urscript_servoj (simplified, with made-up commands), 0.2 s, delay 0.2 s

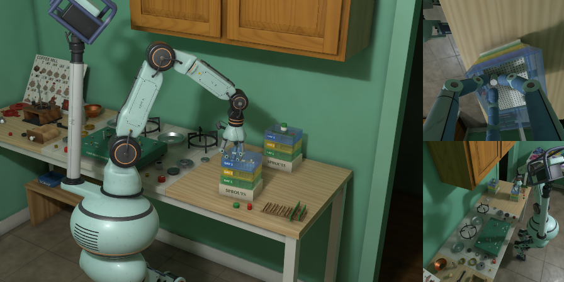R joints 45 11 110 8 55 -7, 283 -290 159, -5 4 -100, 73 -68 -7, 19, tips 0 -17 146, 15 9 146, -15 9 146. Torso joints 212. Base. Camera -1435 -1264 1116, 77 48 -41, 53 -85 0
servoj([0.7882, 0.1974, 1.9255, 0.1468, 0.9660, -0.1272])
rq_move(222)
set_thumb([0.000, -0.017, 0.146])
set_index([0.015, 0.009, 0.146])
set_middle([-0.015, 0.009, 0.146])
set_torso([0.212])
set_base([0.000, 0.000, 0.0000])

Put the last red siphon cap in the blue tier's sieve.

servoj([0.8311, 0.1524, 1.8605, 0.1432, 1.0786, -0.2503])
rq_move(221)
set_index([0.016, 0.009, 0.146])
set_middle([-0.015, 0.008, 0.146])
set_base([0.000, 0.000, 0.0001])
